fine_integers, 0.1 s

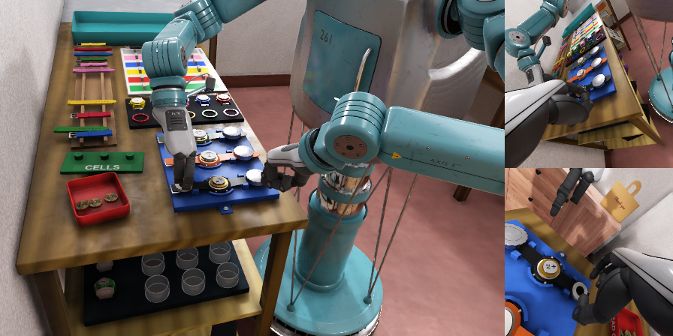R 506 43 842, 0 1 -100, 24 97 1, 21, tips 17 22 107, 17 72 108, 6 44 74. L 388 200 874, 0 2 -100, -19 98 2, 0, tips 33 -78 94, 29 -109 121, 5 -40 64. Base. Camera 735 593 1297, -47 -67 -57, -86 51 11
50579,4255,84167,-3808,-31163,-119,2070,1701,2200,10686,1664,7159,10784,592,4381,7420,38775,20010,87387,2992,-31243,-293,0,3268,-7848,9424,2861,-10940,12133,543,-4032,6404,0,0,0

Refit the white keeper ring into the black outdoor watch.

50456,4184,83867,-3815,-31223,51,2116,1680,2243,10695,1648,7163,10767,570,4390,7411,38773,19989,87382,2991,-31237,-292,0,3267,-7841,9420,2878,-10881,12179,540,-4036,6423,-2,4,0
